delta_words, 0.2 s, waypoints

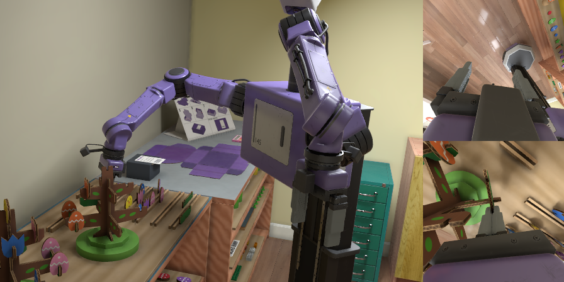R -302 640 1560, -15 98 -9, -46 1 89, 5. L 218 411 897, 0 100 0, -44 0 90, 94. Base. Camera 1560, 2 27 96, 100 -6 0

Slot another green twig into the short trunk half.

R right 1 down 9 tipaway 0 close 5 L right 0 B500500500
